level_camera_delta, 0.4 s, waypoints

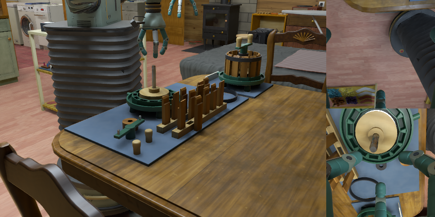R -37 243 1197, 0 100 -1, -15 1 99, 60, tips 0 -38 147, 33 19 147, -33 19 147. L 96 142 1690, 0 100 0, -20 0 -98, 142, tips 0 82 147, 71 -41 147, -71 -41 147. Base. Camera 1186, 0 37 93, 100 1 0

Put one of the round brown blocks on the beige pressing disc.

R507533585501462500506t500498500i503502500m497501500 L501500501500500500500 B500500500
